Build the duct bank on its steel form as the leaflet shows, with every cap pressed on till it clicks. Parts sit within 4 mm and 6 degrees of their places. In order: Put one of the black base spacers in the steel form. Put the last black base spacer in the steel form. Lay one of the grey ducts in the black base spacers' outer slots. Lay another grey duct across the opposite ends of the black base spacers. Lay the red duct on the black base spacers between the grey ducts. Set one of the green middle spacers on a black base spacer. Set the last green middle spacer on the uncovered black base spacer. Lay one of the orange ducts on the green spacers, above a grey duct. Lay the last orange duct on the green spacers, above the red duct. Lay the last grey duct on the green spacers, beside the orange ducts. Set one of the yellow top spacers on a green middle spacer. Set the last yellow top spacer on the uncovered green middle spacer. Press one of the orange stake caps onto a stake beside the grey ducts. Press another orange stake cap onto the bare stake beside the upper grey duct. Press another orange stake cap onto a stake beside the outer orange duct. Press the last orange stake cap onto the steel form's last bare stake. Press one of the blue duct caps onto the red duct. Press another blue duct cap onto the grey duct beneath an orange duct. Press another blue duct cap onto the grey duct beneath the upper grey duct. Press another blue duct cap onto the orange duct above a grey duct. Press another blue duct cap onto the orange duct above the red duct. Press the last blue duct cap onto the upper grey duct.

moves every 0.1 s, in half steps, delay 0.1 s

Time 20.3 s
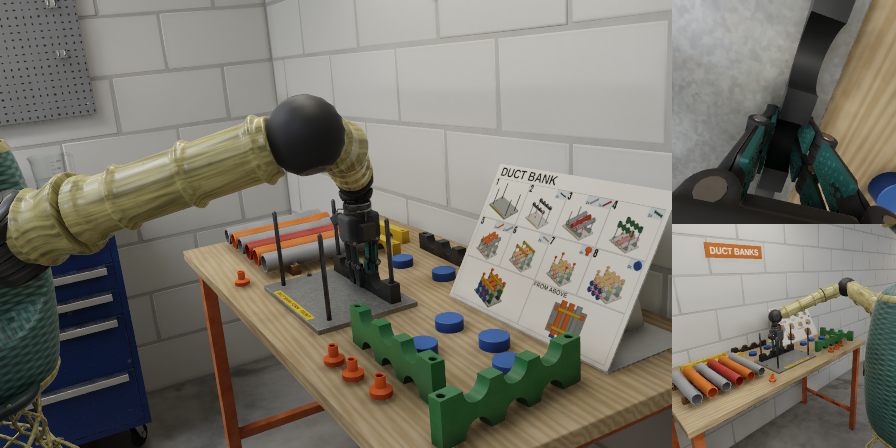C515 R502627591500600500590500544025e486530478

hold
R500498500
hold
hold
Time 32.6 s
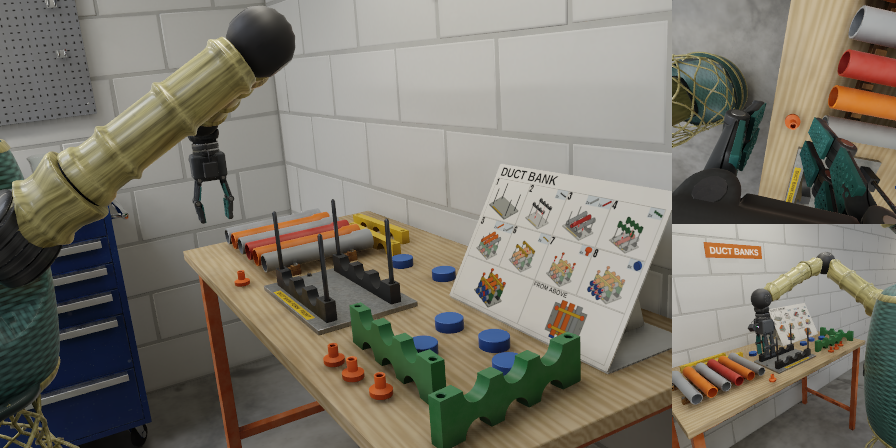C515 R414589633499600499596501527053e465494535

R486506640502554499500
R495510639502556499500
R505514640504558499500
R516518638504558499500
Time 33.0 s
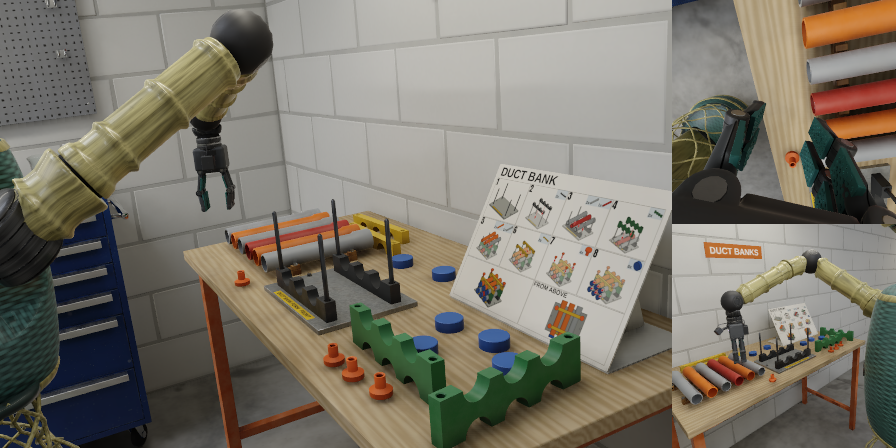C515 R412591663499600498599500488053e452495560

R525526635502558499500
R536532631502556499500
R548538627504558499500
R556540620503558497500
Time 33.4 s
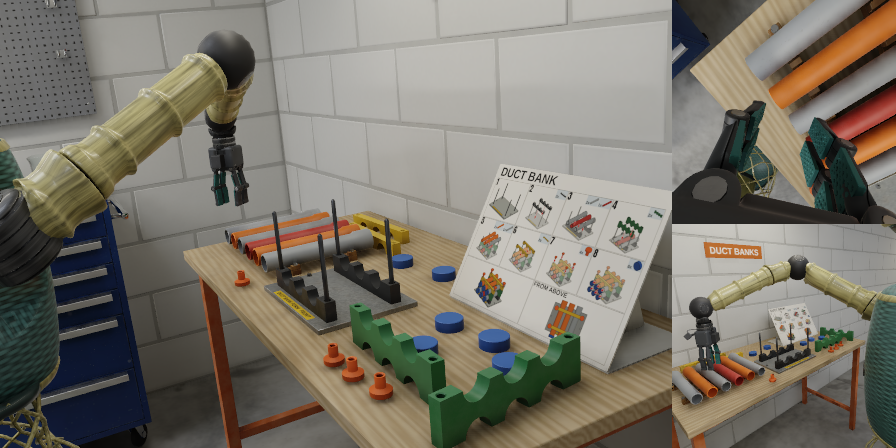C515 R418596692499600498585500447053e441506582

R560544608503554497500
R563546599503552497500
R559540579502544499500
R550534561502534499500
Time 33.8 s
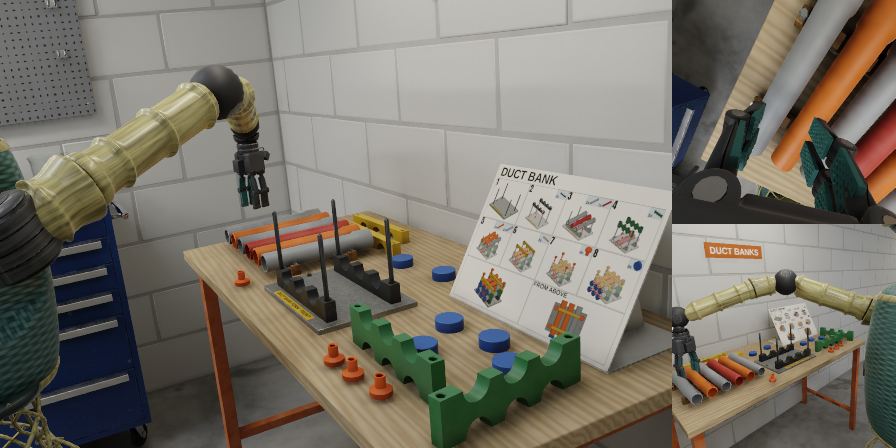C515 R430606714499600499557499418053e430524599

R536522538503524497500
R522514522503516497500
R512506511
hold
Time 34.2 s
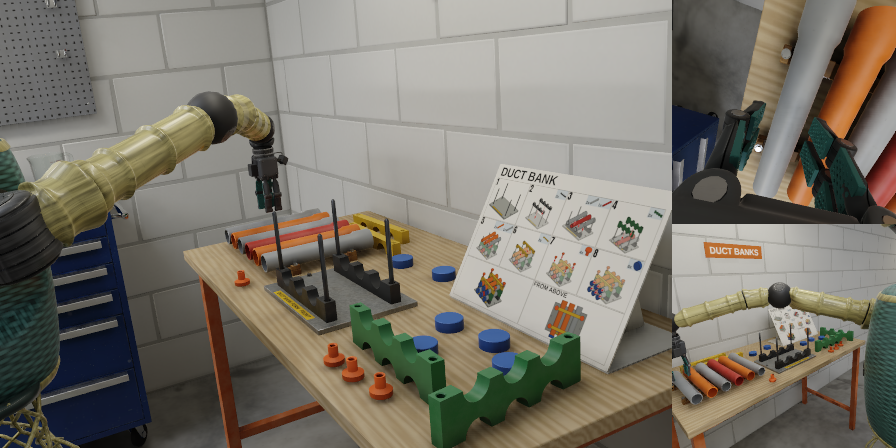C515 R437610722499600500544500410053e426531604

hold
hold
hold
hold
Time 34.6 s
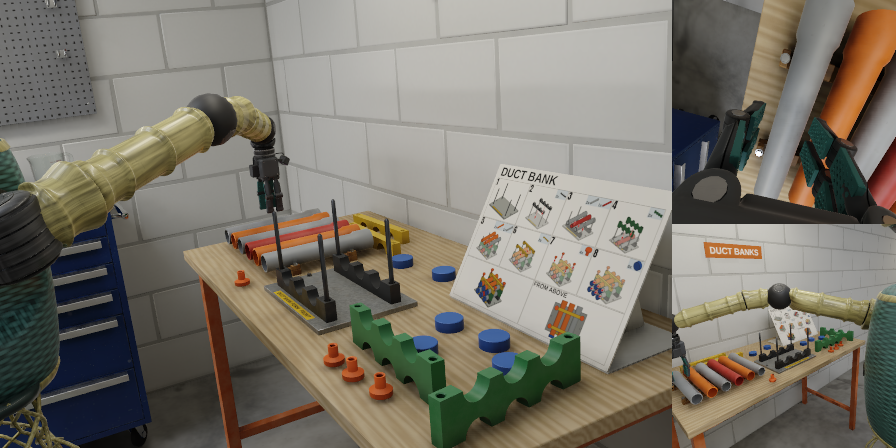C515 R437610722500600500544500410053e426531604

R502500499
R502500499
hold
hold
R502512495
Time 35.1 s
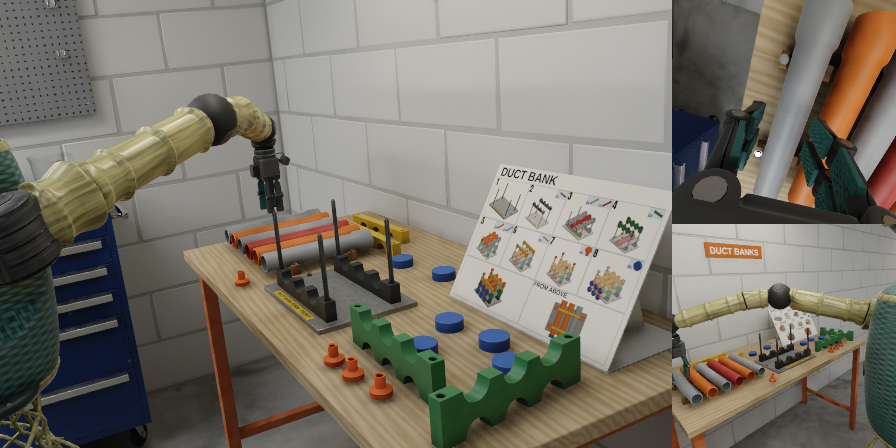C515 R438610722500600500544500410053e427531604

R505526490
R504542488
R503548490499500498500
R500544494
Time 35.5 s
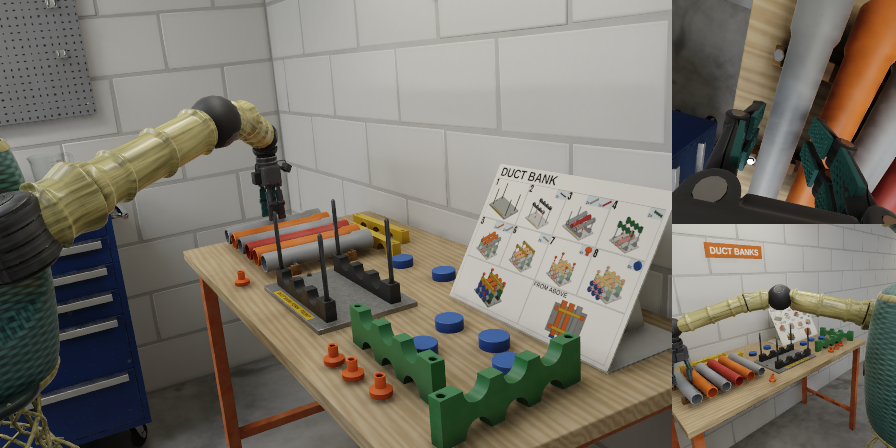C515 R439618720500600500544500410053e429534603

R497534499
R500524500
R500518500
hold
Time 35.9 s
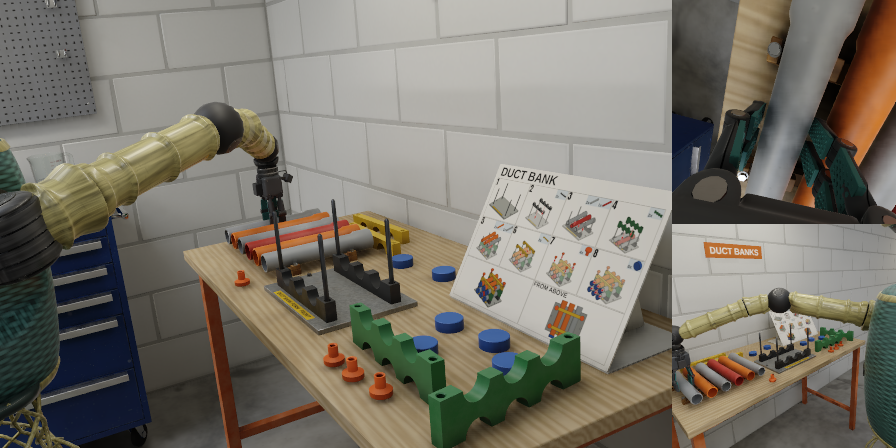C515 R438625720501600500544499410053e429537603

hold
R500498500500500500485
R500500500
hold
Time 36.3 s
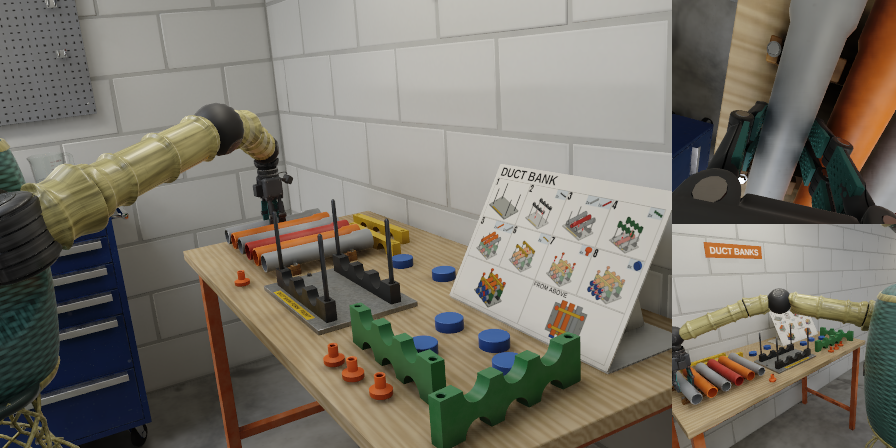C515 R438625720501600500544500410047e429537603

hold
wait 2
R500480500
R500460500
R498442501
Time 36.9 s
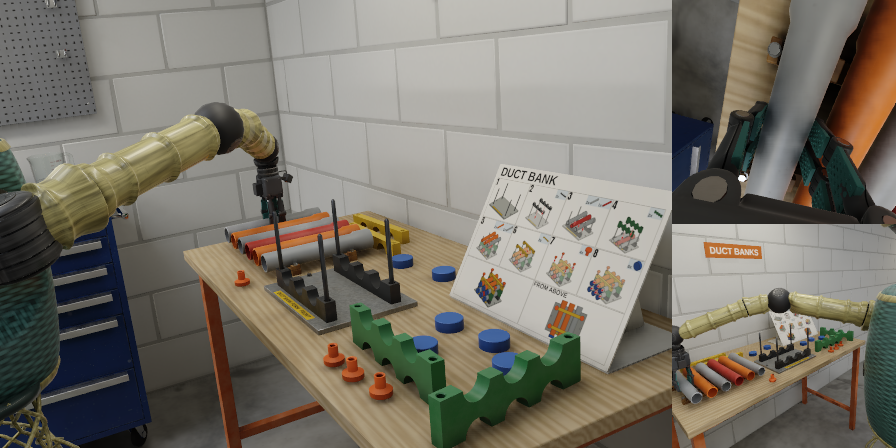C515 R439621720501600500544499410047e429535603

R497436499e492466496
R504448486e504460486
R512456466e526452470
R522450433e553430438
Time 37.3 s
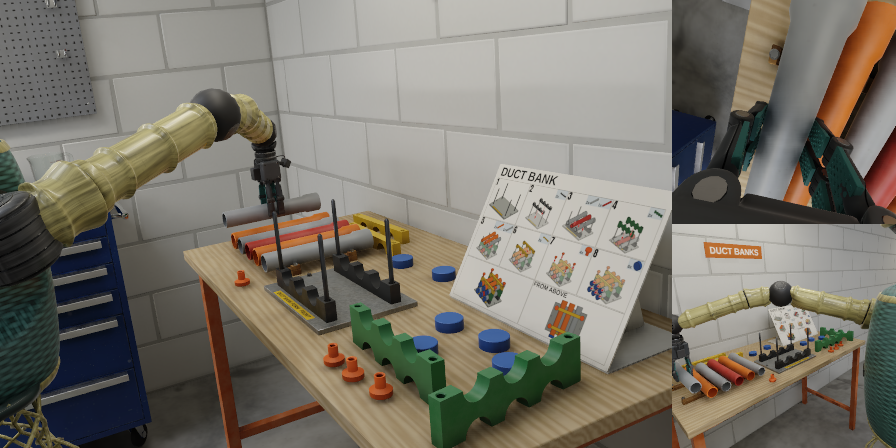C515 R439610716501600500544499410047e431526599

R531438405e567412412
R536432388e568408396
R538436381e562414392
R539442379
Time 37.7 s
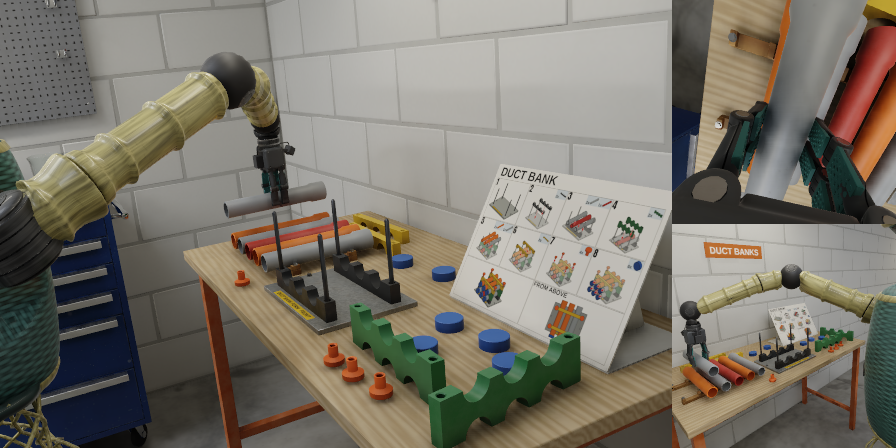C515 R447597694501600501544500410047e445506577

R540444376
R540444376
R541446374
R541450374
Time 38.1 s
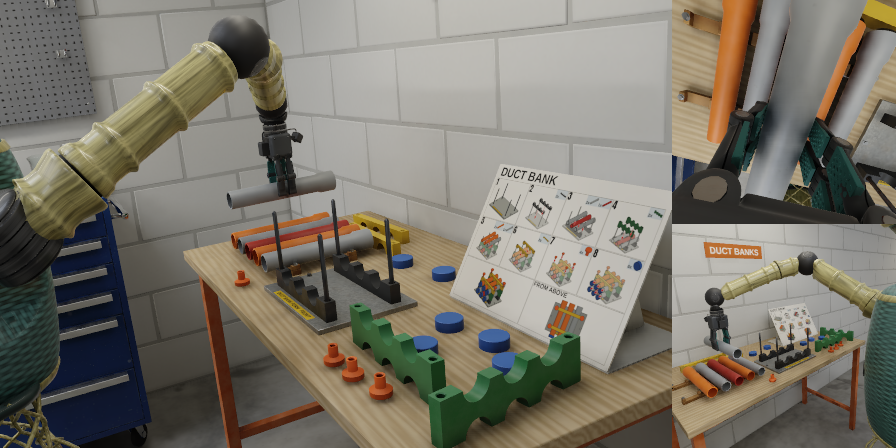C515 R456585667501600501544500410047e456493551

R541452374
R540454374
R541458372
R541466372
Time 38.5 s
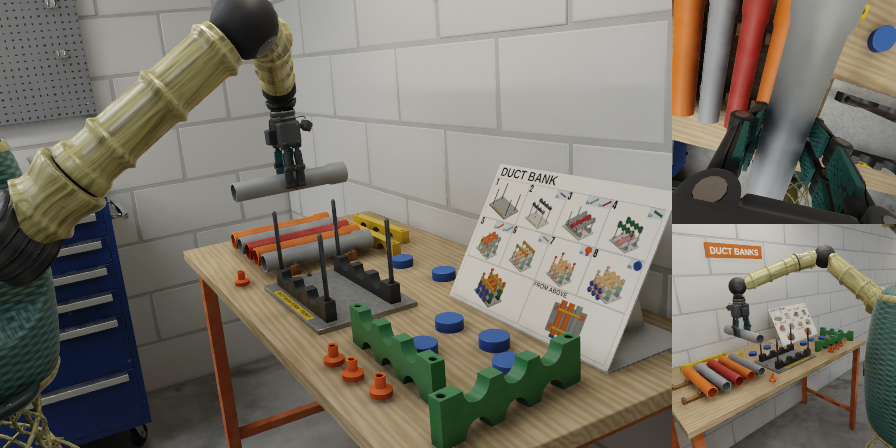C515 R464576639501600501544500410047e463486522

R541474372
R541486374
R539498379
R532512400
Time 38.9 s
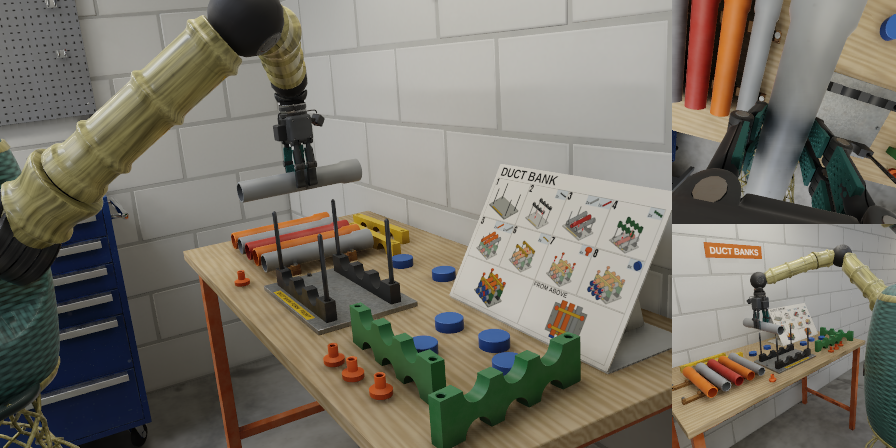C515 R473573612500600501544500410047e468488494

R525522426
R515522452
R509516471
R504506488
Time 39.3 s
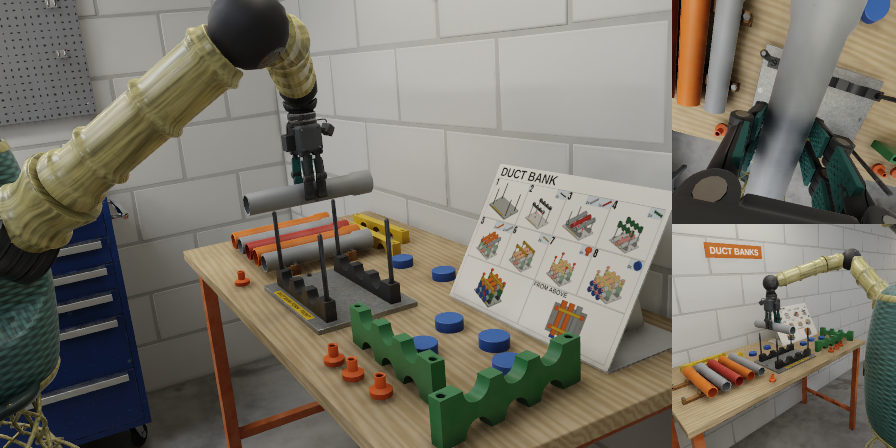C515 R477577600500600500544500410047e469491484

hold
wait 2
R498498501
R496498501
hold
